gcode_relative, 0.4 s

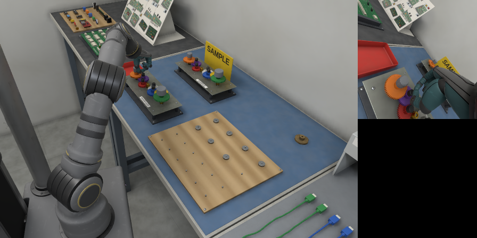R 310 487 78, 0 -1 -100, 84 54 0, 0, tips 14 33 90, 16 42 92, 5 37 57. Base. Camera 179 -505 669, 20 74 -64, 97 -25 1

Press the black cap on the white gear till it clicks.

G91 G1 X6.8 Y-14.7 Z3.7
